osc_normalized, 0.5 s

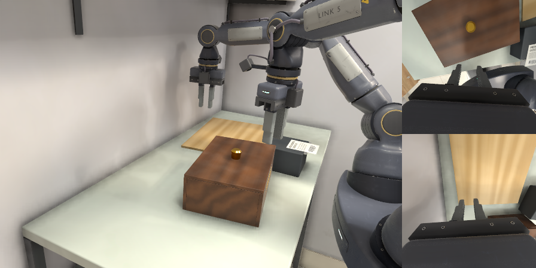R 602 -279 143, 1 0 -100, -100 4 -1, 21. L 362 55 181, 1 -1 -100, -46 -89 1, 36. Base. Camera 361 717 416, 23 -91 -35, -96 -26 5

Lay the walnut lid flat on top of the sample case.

[-0.001, 0.002, 0.001, 0.000, 0.000, 0.000, 0.61, -0.083, 0.041, 0.011, 0.000, 0.000, 0.000, 0.35, 0.000, 0.000, 0.000]
